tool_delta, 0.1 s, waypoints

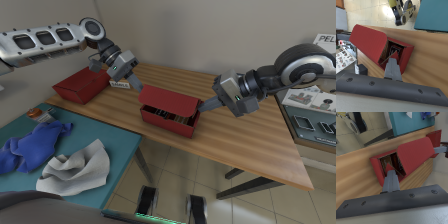R 109 252 246, -59 77 26, -70 -64 30, 0. L -95 252 335, 59 77 -25, -70 64 30, 0. Base. Head 9 48. Camera 391, 0 74 67, 100 0 0

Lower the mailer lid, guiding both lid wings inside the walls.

R515480525501501500500 L514520526500500501500 B500500500 E505495
